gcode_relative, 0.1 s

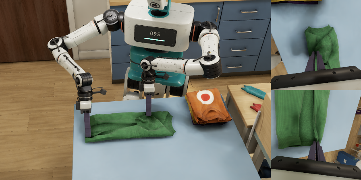R 548 -225 846, 45 16 -88, 83 30 48, 3. L 354 24 858, 27 10 -96, 93 24 29, 8. Base. Camera 1519 205 2037, -74 -16 -66, -23 97 2

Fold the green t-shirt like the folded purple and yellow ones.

T1 G91 G1 X-1.1 Y-0.7 Z0.1 A-0.4 B1.2 C0.0 S15.2
T2 G91 G1 X-1.2 Y-0.6 Z-0.2 A0.0 B0.0 C0.0 S17.0
